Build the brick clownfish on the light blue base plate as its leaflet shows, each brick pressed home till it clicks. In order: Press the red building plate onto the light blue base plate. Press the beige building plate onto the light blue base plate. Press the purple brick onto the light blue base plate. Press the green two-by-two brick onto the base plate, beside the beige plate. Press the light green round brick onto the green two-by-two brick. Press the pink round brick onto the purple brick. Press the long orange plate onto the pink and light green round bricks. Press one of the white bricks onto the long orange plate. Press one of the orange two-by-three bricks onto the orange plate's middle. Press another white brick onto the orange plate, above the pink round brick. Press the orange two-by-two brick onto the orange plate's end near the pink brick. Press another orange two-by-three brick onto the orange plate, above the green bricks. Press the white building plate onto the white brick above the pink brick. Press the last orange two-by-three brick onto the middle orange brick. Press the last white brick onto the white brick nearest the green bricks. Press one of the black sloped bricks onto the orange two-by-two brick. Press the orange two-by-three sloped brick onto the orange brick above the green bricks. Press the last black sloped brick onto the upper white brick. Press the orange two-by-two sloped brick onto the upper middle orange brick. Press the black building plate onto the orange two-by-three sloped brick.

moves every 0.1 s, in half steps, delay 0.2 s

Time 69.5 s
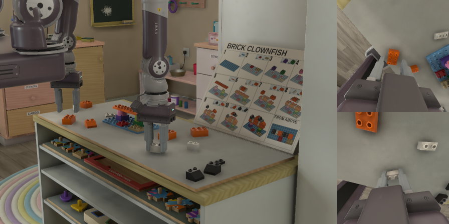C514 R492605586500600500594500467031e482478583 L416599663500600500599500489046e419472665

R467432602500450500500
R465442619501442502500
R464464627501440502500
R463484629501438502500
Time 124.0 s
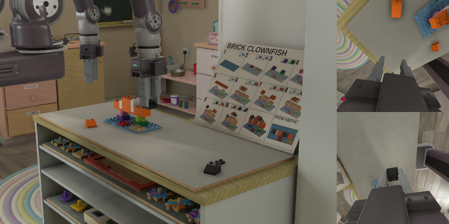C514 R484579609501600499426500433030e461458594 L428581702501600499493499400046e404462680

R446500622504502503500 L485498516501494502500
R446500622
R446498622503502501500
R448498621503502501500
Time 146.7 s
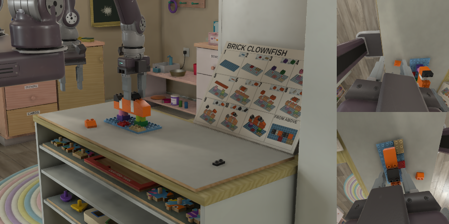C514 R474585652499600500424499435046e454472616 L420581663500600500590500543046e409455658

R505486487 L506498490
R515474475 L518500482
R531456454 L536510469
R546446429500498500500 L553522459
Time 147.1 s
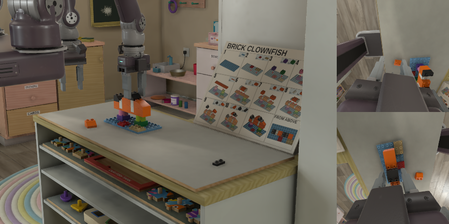C514 R475582650500600500424500435046e454469614 L421581662500600500590500543046e410455656

R557456408 L560540453
R567472394499498498500 L556554455502500499500
R571486390 L540560467
R571496390497498499500 L522556481
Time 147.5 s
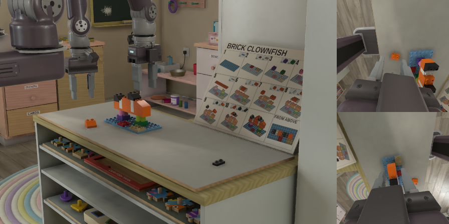C514 R487573632500600501425501434046e460459601 L433589653499600500590501543046e422463650

R570500388497496499500 L509540491e517540494
R570500388 L502524499
R568498389497498499500 L498510501
R570498388497498499500
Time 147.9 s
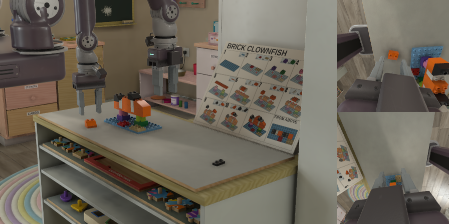C514 R502573608500600501426501433046e469458587 L436599650500600500590500543046e427472648

R570502388497498499500
R571510390497498499500
R571526390497498499500
R570544393499498498500
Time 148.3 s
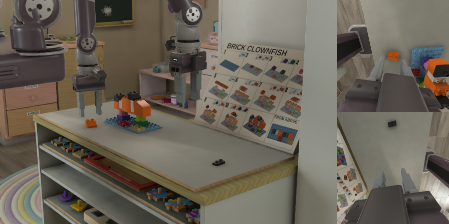C514 R518574584499600501427500432046e478461574 L436599650500600500590500543046e427473649

R560564404499498498500
R550576420
R535576443496498497500
R519568466
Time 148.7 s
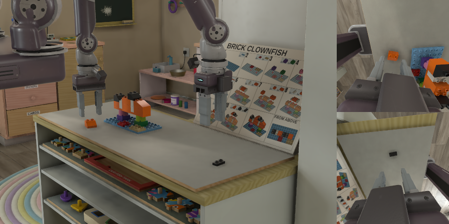C514 R531587564499600501428500431046e489474562 L436599650500600500590500543046e427473649

R506548486
R500530496
hold
hold
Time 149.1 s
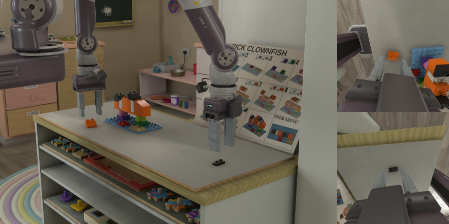C514 R534598559500600500428500430046e493484559 L436599650500600500590500543046e427473649

hold
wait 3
R496498502
hold
hold
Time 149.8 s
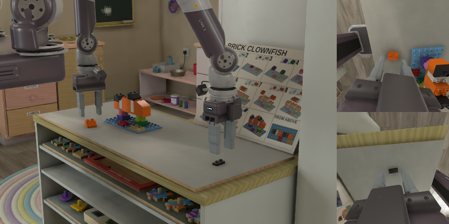C514 R534599559500600500428500430046e493484560 L436599650500600500590500543046e427473649

hold
L496506500
L496516500
L498524501
L498528501
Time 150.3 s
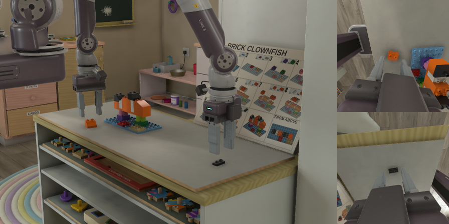C514 R534599559500600500428500430046e493484560 L436600650500600500590500543046e427474649

L497526499
L497522499
L498514501
L498506501
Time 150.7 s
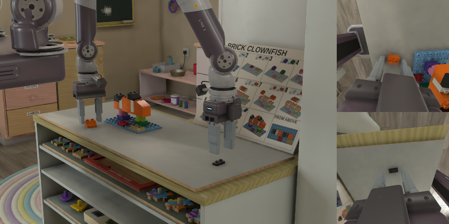C514 R534599559500600500428500430046e493484560 L436606650500600500590500543046e429480649

L498502501
Le477506493
Le475504494
L497498499500500500460
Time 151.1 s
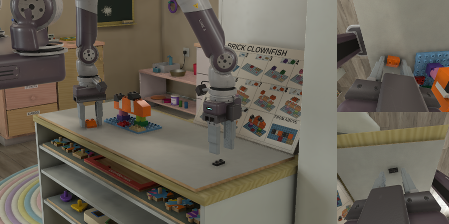C514 R534599559500600500428500430046e493484560 L436608650500600500590500543046e430481649

L497498499500500500460e475504494
L496498502500500500460
L496498502500500500490e473504495
L498500501500500500490
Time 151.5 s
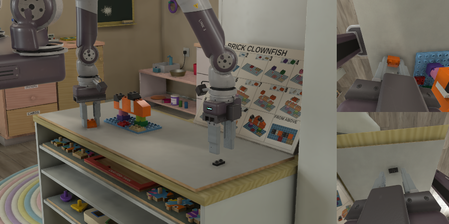C514 R534599559500600500428500430046e493484560 L436608650500600500590500543031e430481649

L497500499500500500490
Le474504493
Le472504493
Le472504493
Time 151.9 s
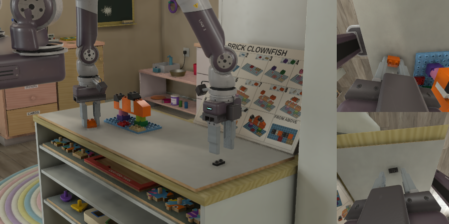C514 R534599559500600500428500430046e493484560 L436608651500600500590500543031e430481649

Le472504493
Le472504493
Le472504493
Le472504493
Le472504493
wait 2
L500486500500508500500
L505470502500518500500
L511448504500534500500
L516428506500550500500
